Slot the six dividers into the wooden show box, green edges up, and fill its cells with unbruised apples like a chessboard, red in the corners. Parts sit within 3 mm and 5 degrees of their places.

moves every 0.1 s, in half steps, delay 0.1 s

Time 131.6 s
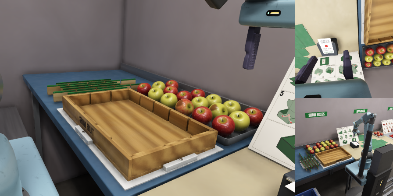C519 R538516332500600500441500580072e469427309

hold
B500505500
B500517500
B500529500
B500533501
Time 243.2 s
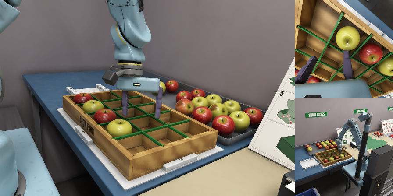C519 R489558379503598483401506516072e462437355

R613500537521500481500
R610502537521500481500
R610502537521500481500
R612500538521500481500
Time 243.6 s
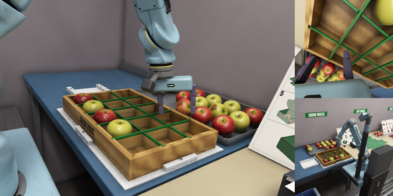C519 R514558387517599498403517518072e470441355

R612500538522500482500
R598506535520500484500
R584512529516500485500
R564514522510500490500
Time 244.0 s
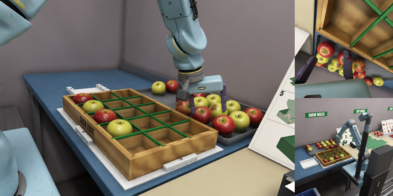C519 R534558393527596510405525520072e480446355

R548516516506500495500
R525510509
R507504505
R500500500
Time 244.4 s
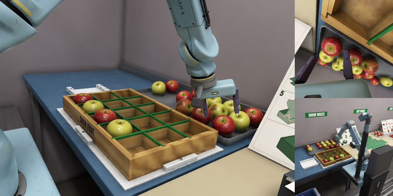C519 R545561397532594515407528521072e487451357

hold
hold
hold
R506516503
R514534503
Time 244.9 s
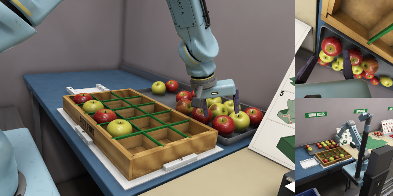C519 R545561397532593515407529522072e487451357

R518544505
R517540506
R513528505
R508516503
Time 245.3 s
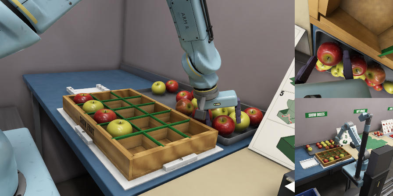C519 R548570398532594515407528522072e491457360

hold
hold
R500500500500500500490
hold
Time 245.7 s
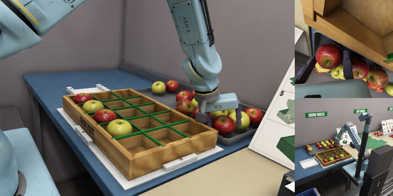C519 R549571399532593515407529522072e493459361

hold
hold
hold
R500500500500500500496
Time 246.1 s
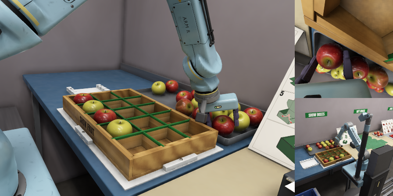C519 R549571399532593515407529522065e493459361

hold
hold
R500476500
R497448497499500501500
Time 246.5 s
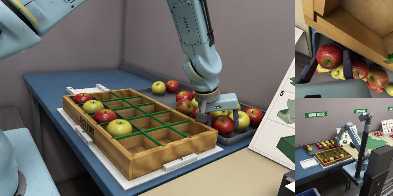C519 R549571398532594515407528522064e493459361

R486418488494500505500
R470410479488500511500
R442424464484500515500
R419454447482500516500
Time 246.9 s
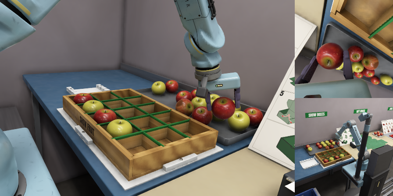C519 R544554395527596510405525520064e487450354

R405482438482500516500
R399494435483498513500
R399500435481498515500
R401500434482500516500
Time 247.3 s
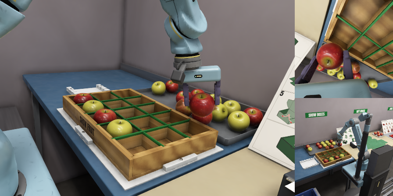C519 R524550382516599497403517517064e476440348

R401502434482502516500
R398502434482500516500
R398504434481500515500
R406512437483500513500
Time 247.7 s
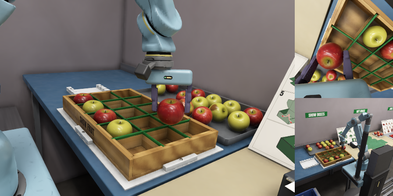C519 R502550368505599485402507516064e467434343

R421532447485500514500
R442550461488500511500
R467554479493500507500
R485546490
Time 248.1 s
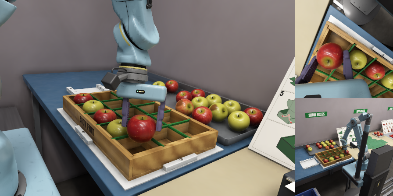C519 R487558358496597475401500515064e466434345

R496528496
hold
hold
hold
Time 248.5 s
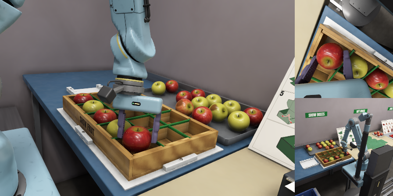C519 R486563357496597475401500515064e469437350

hold
R500508500
R501516499
R501516499
R500512500
